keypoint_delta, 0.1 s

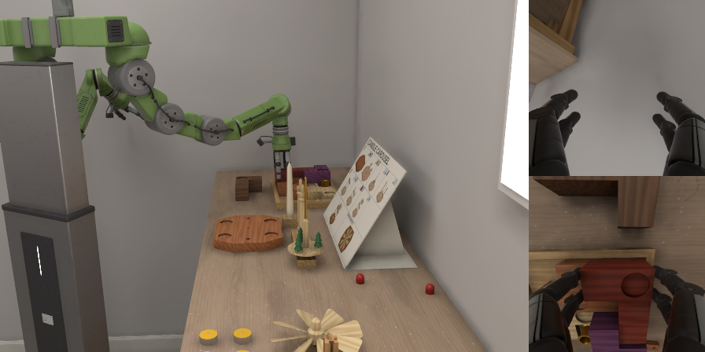R 55 563 2033, 3 100 0, -6 0 100, 92, tips 18 -53 148, 18 55 147, -18 55 147, -18 -53 148. L -528 365 2252, 41 65 65, -85 0 53, 112, tips 18 64 147, 18 -64 147, -18 -64 147, -18 64 146. Base. Camera 638, -1 27 96, 100 2 0

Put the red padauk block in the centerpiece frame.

R499503500500500515503500485t500526498i500459496m500459496r500539496 L500500500496500502503500497t500500500i500500501m500500501r500500500 B500500500
